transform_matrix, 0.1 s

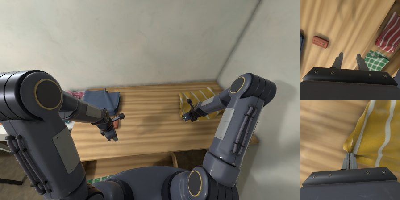R 508 -321 837, 32 12 -94, 35 -94 0, 2. L 380 171 925, 3 -8 -100, -94 -35 0, 42. Base. Head -6 49. Camera 67 -9 1596, 65 -6 -76, -10 -100 0
right matrix: 0.880 0.348 0.323 0.508 0.327 -0.938 0.119 -0.321 0.344 0.001 -0.939 0.837; gripper: 0.002
left matrix: 0.347 -0.937 0.031 0.380 -0.934 -0.349 -0.080 0.171 0.086 -0.002 -0.996 0.925; gripper: 0.042
base: 0.000 0.000 0.000
head: -0.098 0.851

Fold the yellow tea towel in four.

right matrix: 0.889 0.344 0.303 0.494 0.325 -0.939 0.114 -0.292 0.323 -0.003 -0.946 0.837; gripper: 0.001
left matrix: 0.347 -0.937 0.030 0.380 -0.934 -0.349 -0.081 0.172 0.086 0.000 -0.996 0.925
